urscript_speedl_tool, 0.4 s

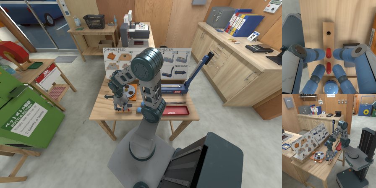R -152 662 415, 0 100 0, 71 0 70, 28, tips 0 -23 157, 24 0 157, 0 24 157, -24 0 158. Base. Head -52 50. Camera 745, 0 77 64, 100 0 0

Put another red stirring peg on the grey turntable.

speedl(in_tool([0.001, -0.001, 0.002, 0.00, 0.00, 0.00]), a=5)
rq_move(211)
set_thumb([0.000, 0.000, 0.000])
set_index([0.000, 0.000, 0.000])
set_middle([0.000, 0.000, 0.000])
set_ring([0.000, 0.000, 0.000])
set_base([0.000, 0.000, 0.000])
set_head([0.00, 0.00])
